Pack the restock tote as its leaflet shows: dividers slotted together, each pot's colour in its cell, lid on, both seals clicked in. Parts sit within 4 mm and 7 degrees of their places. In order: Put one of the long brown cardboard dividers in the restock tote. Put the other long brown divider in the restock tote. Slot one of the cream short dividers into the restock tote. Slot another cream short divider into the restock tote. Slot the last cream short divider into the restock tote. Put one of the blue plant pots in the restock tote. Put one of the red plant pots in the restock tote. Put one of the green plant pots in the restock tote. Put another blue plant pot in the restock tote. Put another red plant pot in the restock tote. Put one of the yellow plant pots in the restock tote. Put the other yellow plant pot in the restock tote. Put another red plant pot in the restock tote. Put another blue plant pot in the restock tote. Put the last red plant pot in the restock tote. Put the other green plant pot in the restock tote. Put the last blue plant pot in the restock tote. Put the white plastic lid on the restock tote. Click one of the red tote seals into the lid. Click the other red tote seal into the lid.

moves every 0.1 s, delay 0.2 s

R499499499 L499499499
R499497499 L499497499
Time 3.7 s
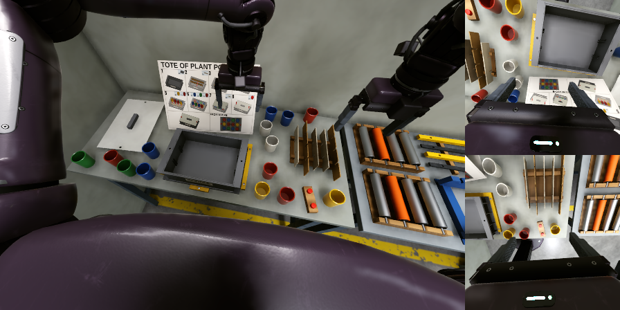C560 R582582316500600500599500487110e610498247 L505596351500600500401500513110e443512311

R499491499e499492503 L498491499e502493501
R498483499e499483503 L498484499e502485501
R498477498e498478503 L499478498e502480501
R499473498e497477502 L499473498e503478500
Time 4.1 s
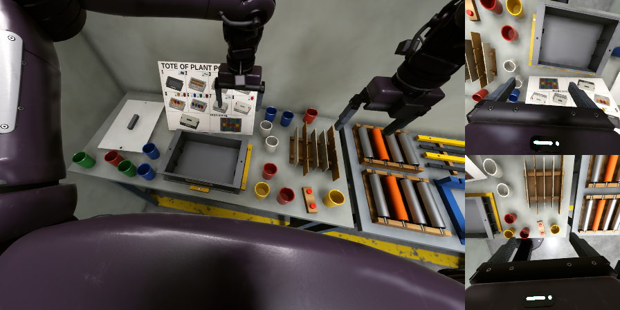C560 R582581316500600500599500487110e610499247 L505595351500600500401500513110e443513310

R499474499e497477503 L499474499e503478500
R499477499e498478503 L499477499e503480500
R499480499e499480504 L498481499e502482501
R499481499e499480504 L498481499e502482501
